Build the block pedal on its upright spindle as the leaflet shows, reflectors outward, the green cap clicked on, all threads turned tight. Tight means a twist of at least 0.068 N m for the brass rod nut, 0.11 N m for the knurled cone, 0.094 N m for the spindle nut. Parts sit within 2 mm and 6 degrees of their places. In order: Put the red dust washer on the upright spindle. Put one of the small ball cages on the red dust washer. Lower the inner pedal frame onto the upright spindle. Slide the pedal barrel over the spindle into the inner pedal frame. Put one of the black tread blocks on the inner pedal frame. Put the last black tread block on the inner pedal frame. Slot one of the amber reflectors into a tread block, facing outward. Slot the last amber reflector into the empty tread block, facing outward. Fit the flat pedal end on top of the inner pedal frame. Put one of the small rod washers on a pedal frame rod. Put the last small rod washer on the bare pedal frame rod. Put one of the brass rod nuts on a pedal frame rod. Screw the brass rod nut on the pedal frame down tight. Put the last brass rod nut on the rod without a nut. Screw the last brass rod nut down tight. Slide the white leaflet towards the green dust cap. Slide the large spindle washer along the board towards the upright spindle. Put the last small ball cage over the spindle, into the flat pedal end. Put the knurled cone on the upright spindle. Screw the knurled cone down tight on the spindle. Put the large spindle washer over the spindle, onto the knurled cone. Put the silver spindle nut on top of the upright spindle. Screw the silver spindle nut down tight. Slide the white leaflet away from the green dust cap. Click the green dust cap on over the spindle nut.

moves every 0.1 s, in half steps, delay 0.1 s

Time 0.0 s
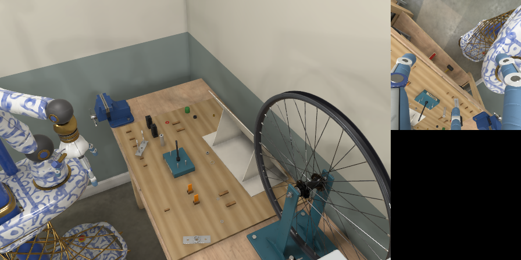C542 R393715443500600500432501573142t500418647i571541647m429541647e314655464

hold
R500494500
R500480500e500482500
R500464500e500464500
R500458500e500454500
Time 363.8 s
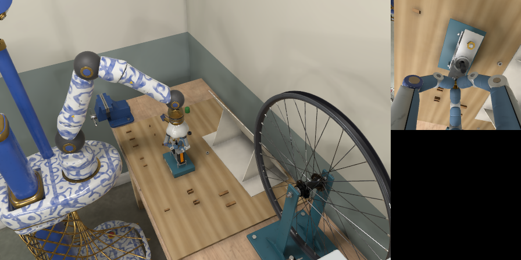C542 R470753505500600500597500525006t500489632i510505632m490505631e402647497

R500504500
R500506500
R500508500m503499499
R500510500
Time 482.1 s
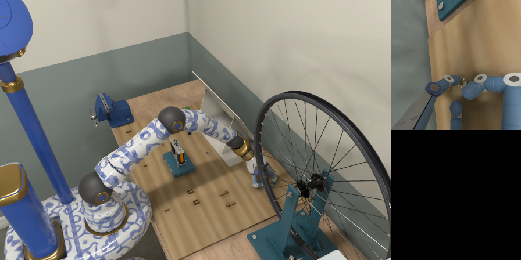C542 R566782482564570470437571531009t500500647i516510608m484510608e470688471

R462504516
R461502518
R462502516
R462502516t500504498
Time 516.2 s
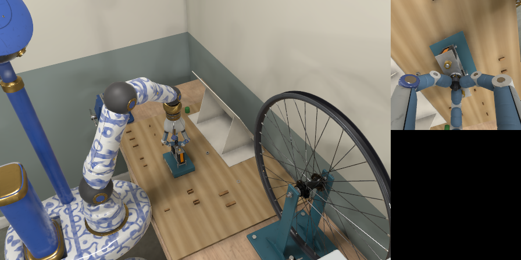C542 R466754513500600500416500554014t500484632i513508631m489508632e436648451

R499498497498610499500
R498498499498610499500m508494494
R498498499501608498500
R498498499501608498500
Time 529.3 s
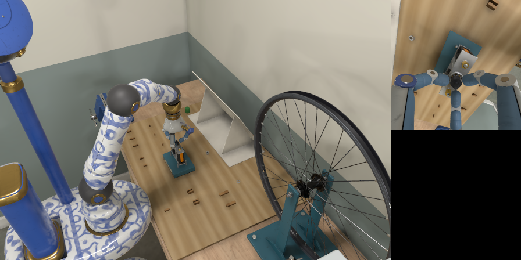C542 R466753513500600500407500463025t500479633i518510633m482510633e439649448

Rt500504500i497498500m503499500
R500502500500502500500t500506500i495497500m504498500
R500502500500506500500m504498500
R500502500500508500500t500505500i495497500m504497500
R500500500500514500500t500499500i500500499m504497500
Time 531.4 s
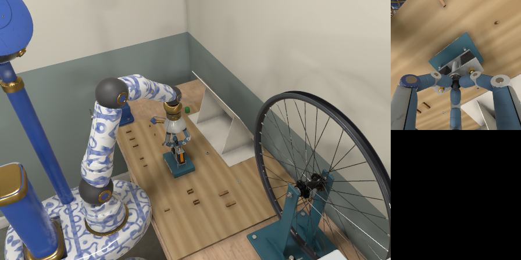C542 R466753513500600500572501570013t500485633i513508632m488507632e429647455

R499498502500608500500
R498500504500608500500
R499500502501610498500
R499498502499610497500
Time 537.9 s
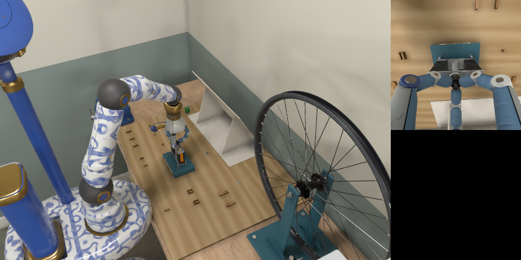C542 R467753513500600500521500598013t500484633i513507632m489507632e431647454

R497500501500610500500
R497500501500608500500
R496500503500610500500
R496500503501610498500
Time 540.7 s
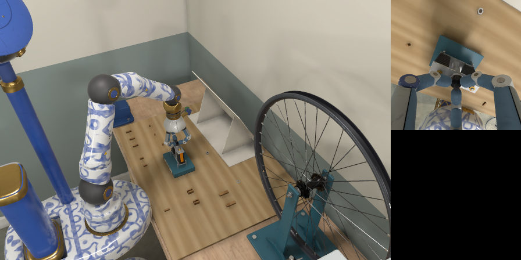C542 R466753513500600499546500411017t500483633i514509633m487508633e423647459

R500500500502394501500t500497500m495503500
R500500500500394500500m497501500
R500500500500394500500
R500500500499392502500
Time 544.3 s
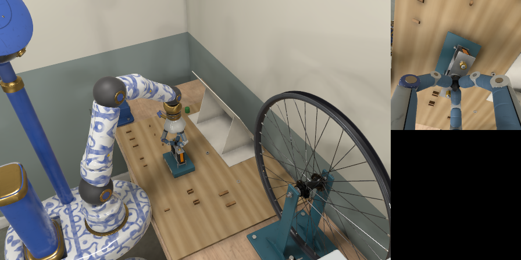C542 R466753513500600500596500527013t500484633i512507632m488507633e428647456

R500500500500560500500
R499500502500560500500t500509494i489493492m511491491
R499500502500560500500
R499500502500560500500t500510493i488492490m512490489
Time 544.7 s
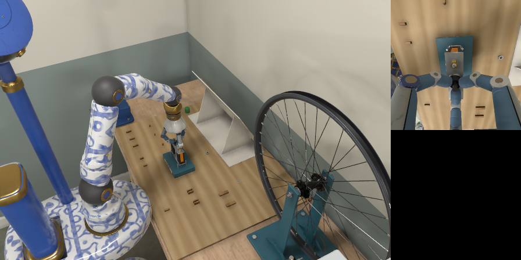C542 R466753513500600500598501483013t500484633i512508632m487507633e427647457

R499500502499560497500
R499500502499560497500t500511493i487491490m514490488
R499500502500560500500
R499500502500560500500t500512492i486490488m515489486
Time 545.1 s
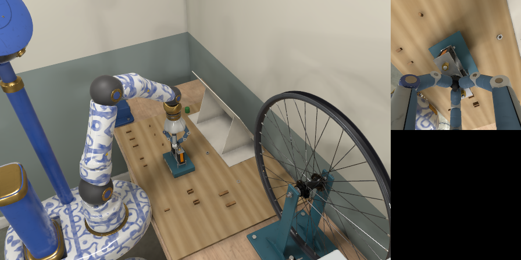C542 R466753513500600500578500438013t500485633i512508632m487507633e425647458

R499500502500560500500
R499500502500560500500t500513491i484489487m516488485
R499500502500560500500i484489486m517487484
R499500502500560500500
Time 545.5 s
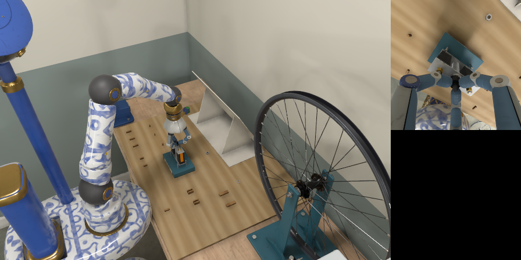C542 R466754512499600500549500413013t500485633i512507632m488508633e424647459

R500500504499560497500t500514490i483489485m517486483
R500500504499560497500
R500500504500560500500
R501500503500556500500
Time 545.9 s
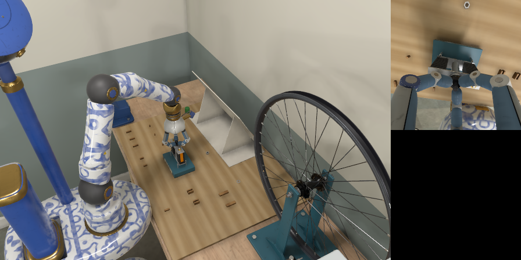C542 R466754512500600500502500400013t500485632i513506633m489509633e422647460

R503500504500536500500
Ri480491485m516484483
R500500500500498500500
Rm515483483
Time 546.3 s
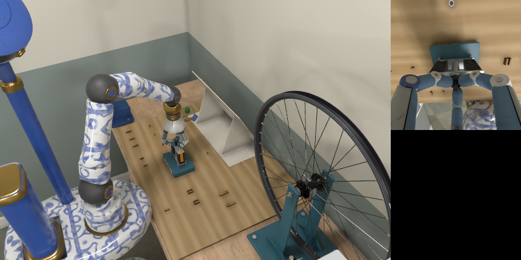C542 R466754512500600500487500401013t500485632i513506633m489509633e421647460

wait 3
Rt500512492i483493487m514485485
Rt500505497i492497496m506493495
Rt500499500i500500501m499500500
Ri501501500m499501500
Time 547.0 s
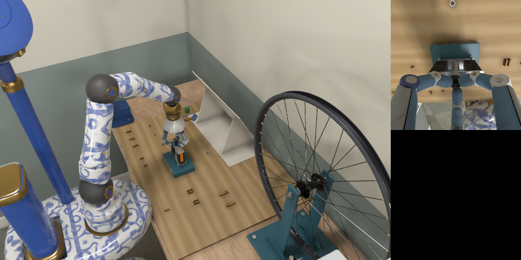C542 R466753512500600500488500401013t500485632i513506633m489509633e421647460

Rt500498500i502501500m498501500
Rt500497500i503501500m497502500
Rt500495500i505503500m495503500
Ri505504500m495502500
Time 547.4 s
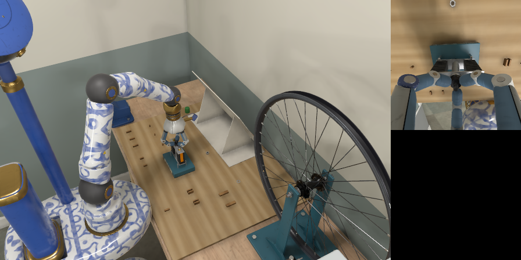C542 R466754513500600500488500401020t500481632i516507633m486511633e421647461

Rt500497500i503503500m496500500
Ri501502500
hold
hold
R503480499i499500500
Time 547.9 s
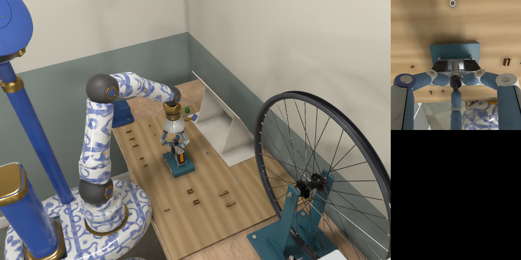C542 R466754512500600500488500401027t500479632i519510633m482511633e421647461

R512462495500496500500
R541472483500492500500
R572496470500488500500
R591520464500486500500
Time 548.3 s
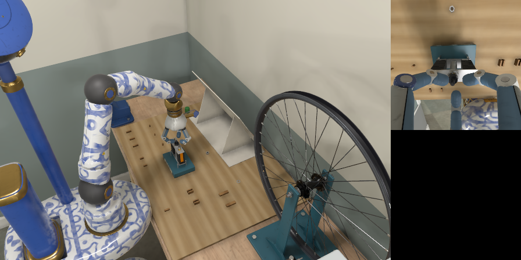C542 R470749511500600500491500400026t500478632i518510633m482511633e422646459

R596532460500484500500
R594538459500484500500
R594540459500484500500
R596540460501484498500
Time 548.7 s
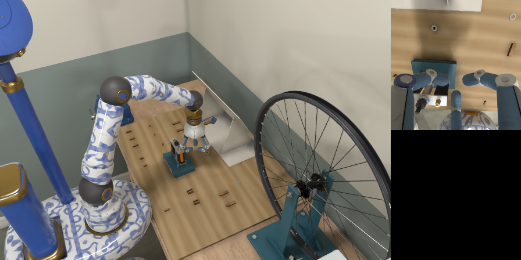C542 R492755502499600500503500400026t500478632i518510633m482511633e436653463

R596540460501484498500
R594538459501484498500
R594538459501486498500
R594540459499486497500
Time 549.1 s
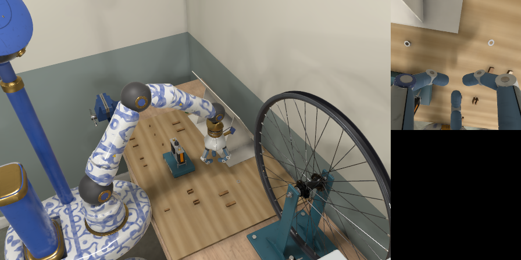C542 R509763495499600500514500401026t500478632i518510633m482511633e447659464

R590542461499484497500
R575546469501486498500
R555550477501490498500
R529546488501492498500
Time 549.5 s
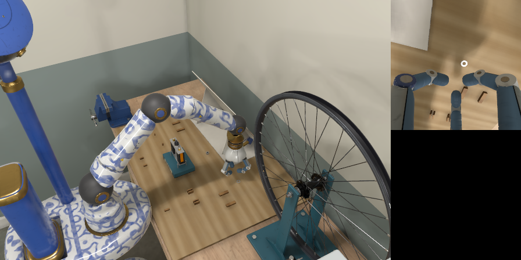C542 R529773486499600500525500403026t500478632i518510633m482511633e463672463

R511536497
R502518501
R500506500
hold
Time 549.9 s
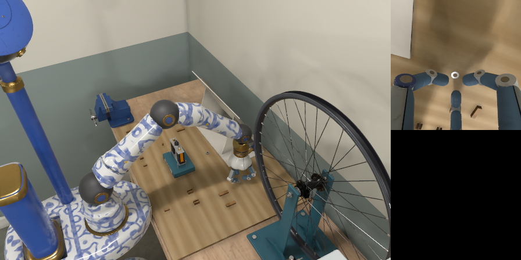C542 R532780485499600500527500404026t500478632i518510633m482511633e466675464

hold
hold
R499504502
R499508502
R499510502
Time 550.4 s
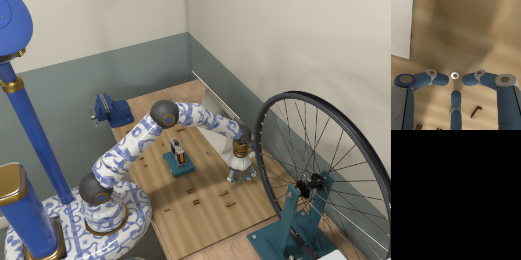C542 R532780485500600500527500404026t500478632i518510633m482511633e466675464

R499512502
R497512501
R500512500
R500510500
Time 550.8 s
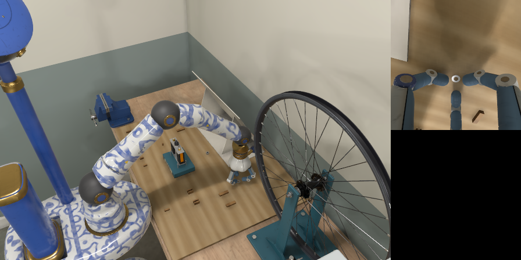C542 R532783486500600500527500404026t500478632i518510633m482511633e466676464

R500510500
R500512500
R500512500
R500512500
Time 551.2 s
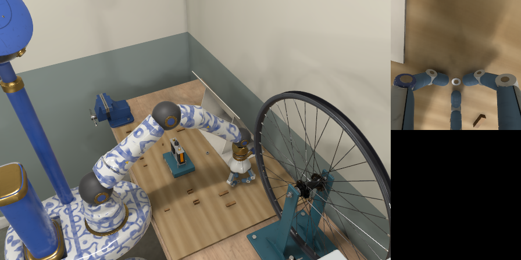C542 R532785486500600500527500404026t500478632i518510633m482511633e467678465

R498510499
R500498500t500501500
R500498500
hold
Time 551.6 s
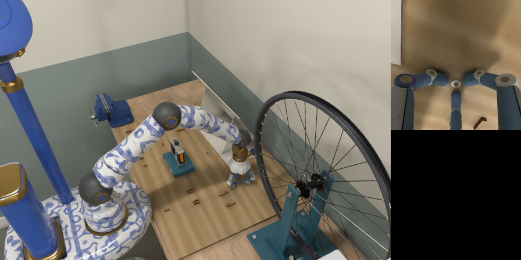C542 R532786486500600500527500404026t500479632i518510632m482511632e467678465

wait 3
Rt500502500i497499500m502498500
Rt500505500i495497500m504497500
hold
Rt500504500i496497500m504497500
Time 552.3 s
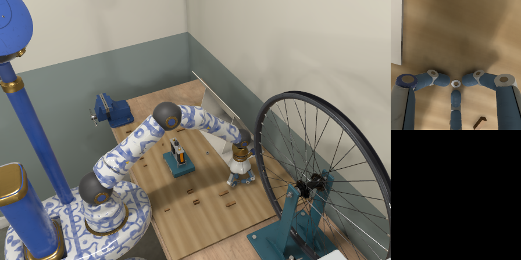C542 R532786486500600500527500404019t500482632i515509633m484509633e467678465

Rt500503500i495497500m504498500
Rt500503500m504498500
Rt500504500i495497500m505498500
Rt500504500i495497500m504497500
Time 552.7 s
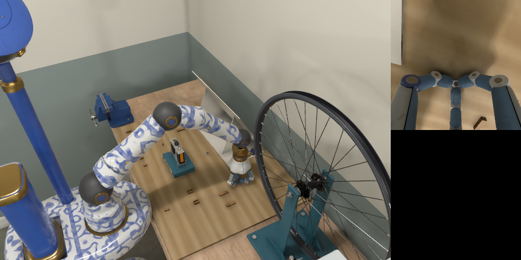C542 R532786486500600500527500404011t500486632i511506633m488507633e467678465

Rt500501499i498499498m502499498
R498504499t500503497i495497495m505497495
hold
hold
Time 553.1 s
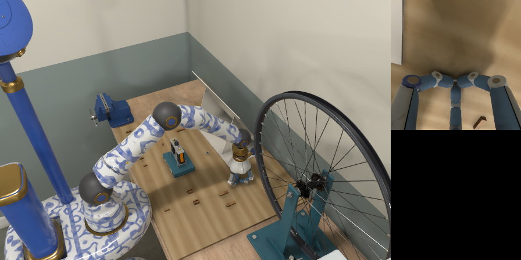C542 R532786486500600500527500404010t500486633i510506633m488506633e467678465

R500500500t500503498
hold
hold
R500482500
R500458500
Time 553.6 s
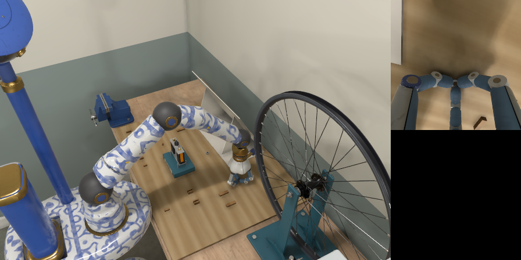C542 R531786486500600500527500404010t500486633i510506633m488506633e467678465

R500430500
R496412503498498499500
R482408509500492500500
R459414517500484500500
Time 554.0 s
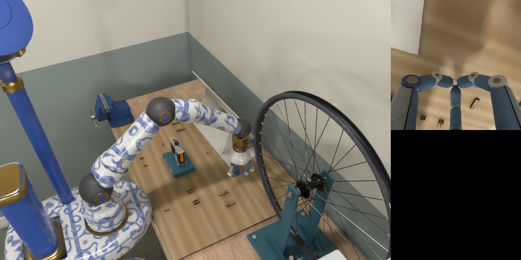C542 R531770486501600500528500404010t500486633i510506633m488506633e463672463

R435434525499476502500
R415456532499472502500
R406470537499472502500
R404474536499472502500
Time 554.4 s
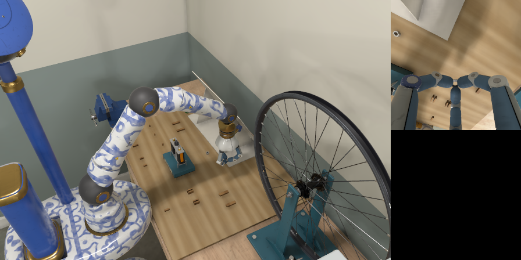C542 R516758492501600500545500410010t500486633i510506633m488506633e451660461

R404474536499472502500
R404474538499472502500
R404474538499472502500
R404474536501472503500
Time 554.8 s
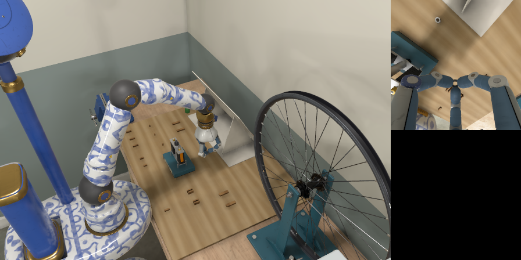C542 R496752499501600500562499421010t500486633i510506633m488506633e438652459

R406474537501472503500
R409474536499472502500
R418478532499476502500
R432480526499480502500
